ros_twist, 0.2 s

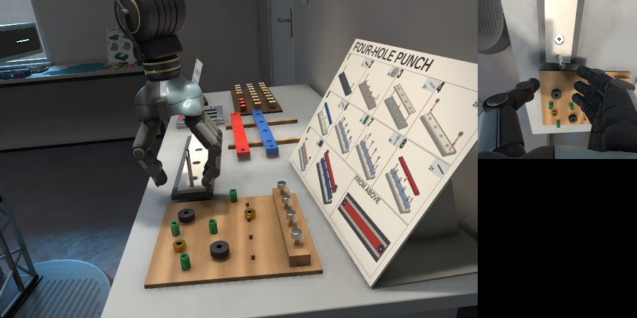R 622 -202 77, 5 0 -100, 100 6 5, 66, tips 0 -46 176, 30 44 179, 0 43 178, -30 43 178. Base. Camera 768 -801 360, -7 91 -40, 100 4 -8

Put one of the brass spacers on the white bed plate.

twist: {linear: {x: 0.000, y: 0.000, z: 0.000}, angular: {x: 0.00, y: 0.00, z: 0.00}}
gripper: {position: 0.085}
thumb: {thumb_x: 0.000, thumb_y: -0.074, thumb_z: 0.020}
index: {index_x: 0.000, index_y: 0.113, index_z: 0.005}
middle: {middle_x: 0.000, middle_y: 0.071, middle_z: 0.015}
ring: {ring_x: 0.000, ring_y: 0.112, ring_z: 0.007}
cmd_vel: {linear: {x: 0.000, y: 0.000}, angular: {z: 0.00}}
